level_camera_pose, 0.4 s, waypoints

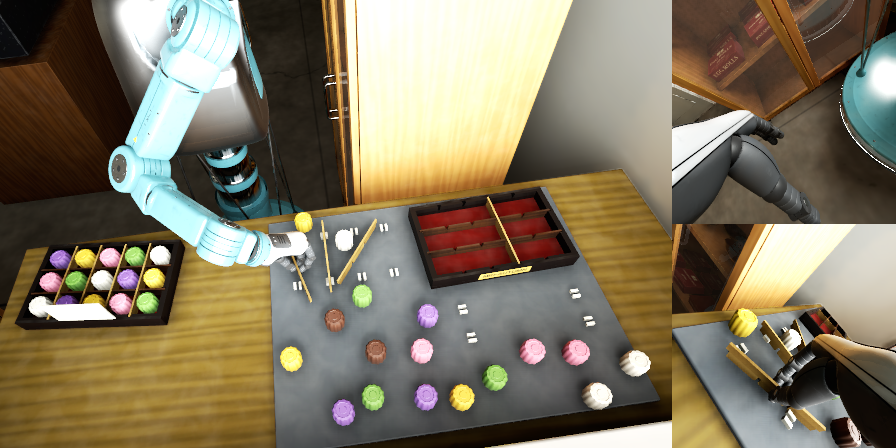R -135 790 466, 5 100 2, 91 -6 40, 1, tips 15 38 126, 21 54 126, 4 53 126. L -454 1149 1262, -32 94 -11, -89 -34 -30, 96, tips 15 12 123, 21 -106 124, 4 -106 125. Base. Camera 1642, -5 81 58, 100 6 0
R466698366505600502591494540001t500500500i500500500m500500500 L387787566468594489411466470096t500500500i500500500m500500500 B500500500

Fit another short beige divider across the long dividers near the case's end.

R466696366505600502591494540000t500508497i500498498m500499498
